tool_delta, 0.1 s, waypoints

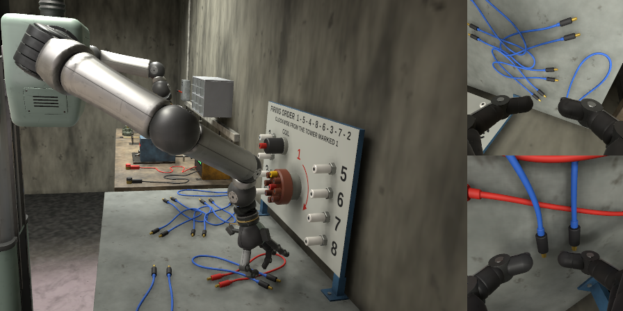R 108 560 982, 28 96 -5, 63 -14 76, 24, tips 0 -22 129, 23 99 132, 0 20 131, -23 99 132. L -233 346 1632, 29 92 -27, -24 35 91, 24, tips 0 22 129, 23 -103 129, 0 -20 130, -23 -103 129. Base. Camera 602, 1 23 97, 100 -6 0

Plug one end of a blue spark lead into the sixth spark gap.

R500499521500500500499t500500499i500504496m500500500r500504496 L500499500500500501501t500500500i500499500m500500500r500499500 B500500500
